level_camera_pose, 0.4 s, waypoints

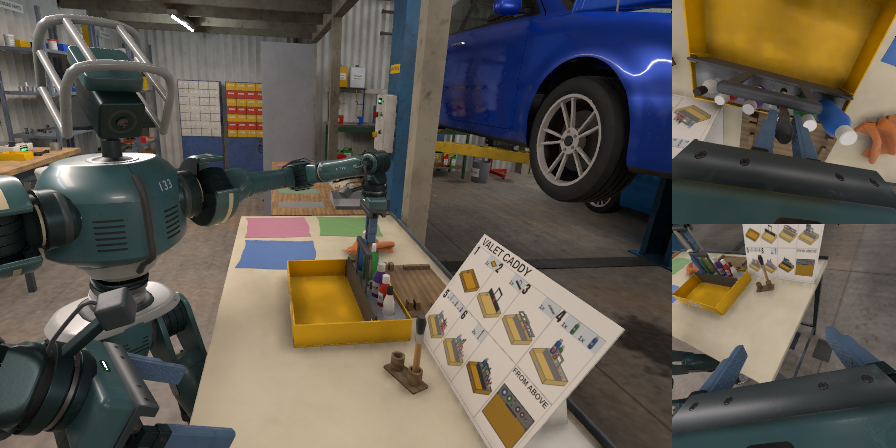R -137 317 345, 62 58 53, 66 0 -75, 110. L 111 386 1068, 0 100 1, -16 -1 99, 21. Base. Camera 588, 1 31 95, 100 -4 0
R466579336562558553566500425110 L528596517500600501484499599021 B500500500

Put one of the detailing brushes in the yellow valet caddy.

L528599517500600500484500599016
